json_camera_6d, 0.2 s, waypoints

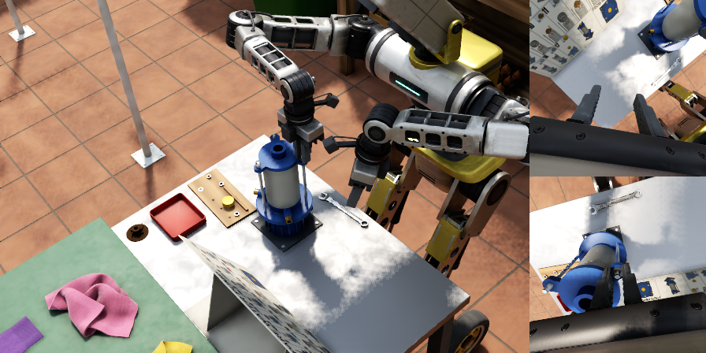R 91 -50 1663, 10 69 71, 62 52 -59, 14. L 191 32 1483, -15 64 75, 26 -71 65, 50. Base. Camera 1438, -10 -69 -71
{"right": {"position": [0.091, -0.050, 1.663], "rotation": [0.780, -0.498, 0.378, 0.618, 0.521, -0.589], "gripper": 0.014}, "left": {"position": [0.191, 0.032, 1.483], "rotation": [-0.953, -0.299, 0.058, 0.262, -0.709, 0.654], "gripper": 0.050}, "base": [0.000, 0.000, 0.000]}

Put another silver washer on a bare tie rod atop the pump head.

{"right": {"position": [0.091, -0.051, 1.662], "rotation": [0.780, -0.497, 0.379, 0.618, 0.520, -0.589], "gripper": 0.022}, "left": {"position": [0.191, 0.032, 1.483], "rotation": [-0.952, -0.301, 0.059, 0.265, -0.708, 0.655], "gripper": 0.050}, "base": [-0.001, 0.000, 0.000]}
